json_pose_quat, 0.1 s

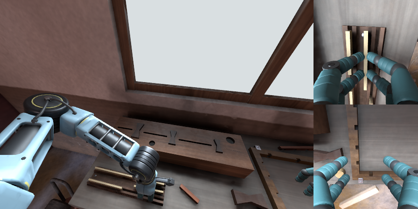R 360 -450 159, 0 1 -100, 1 -100 -1, 60, tips 19 -38 131, 19 38 131, -19 38 131, -19 -38 131. L 281 82 39, 0 0 -100, -100 -3 0, 1, tips 19 8 130, 19 -9 131, -19 -9 130, -19 8 131. Base. Head 12 39. Camera 137 16 591, 76 16 -63, 21 -98 0
{"right": {"position": [0.360, -0.450, 0.159], "rotation": [0.003, -1.000, -0.004, 0.000], "gripper": 0.060, "thumb": [0.019, -0.038, 0.131], "index": [0.019, 0.038, 0.131], "middle": [-0.019, 0.038, 0.131], "ring": [-0.019, -0.038, 0.131]}, "left": {"position": [0.281, 0.082, 0.039], "rotation": [0.002, -0.719, 0.695, -0.001], "gripper": 0.001, "thumb": [0.019, 0.008, 0.130], "index": [0.019, -0.009, 0.131], "middle": [-0.019, -0.009, 0.130], "ring": [-0.019, 0.008, 0.131]}, "base": [0.000, 0.000, 0.000], "head": [0.208, 0.677]}

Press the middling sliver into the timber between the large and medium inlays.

{"right": {"position": [0.359, -0.450, 0.159], "middle": [-0.019, 0.039, 0.130]}, "left": {"position": [0.283, 0.082, 0.060], "gripper": 0.000, "thumb": [0.019, -0.001, 0.126], "index": [0.019, 0.006, 0.124], "middle": [-0.019, 0.005, 0.123], "ring": [-0.019, -0.007, 0.123]}}
